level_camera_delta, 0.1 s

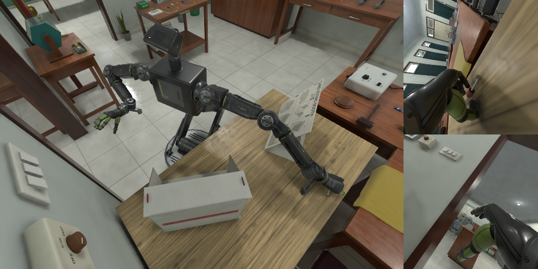R -573 803 641, -39 47 -79, -22 -88 -42, 96, tips 15 -12 123, 21 104 125, 4 106 125, -13 107 122, -28 105 102. L 610 936 343, 44 83 34, -74 13 67, 19, tips 16 -23 106, 17 -71 108, 6 -44 75, -10 -40 67, -22 -39 60. Base. Camera 939, -4 80 59, 100 5 0

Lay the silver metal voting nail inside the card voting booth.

R500500500t500500500i500502499m500500500r501499500 L500502500500500501498t501498501i500504500m500500500r500500500l500500500 B500500500
